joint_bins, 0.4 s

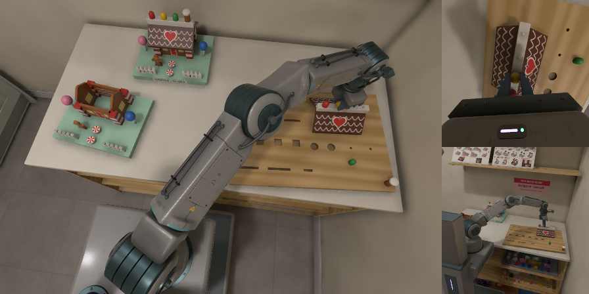R joints 27 68 -40 47 35 66 16, 600 -495 109, 6 -17 -98, -94 -34 0, 19. Torso joints 524. Base. Camera 144 -149 797, 34 5 -94, 13 -99 0

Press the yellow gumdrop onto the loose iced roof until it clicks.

130 133 129 124 128 127 129 0 128 128 128 128
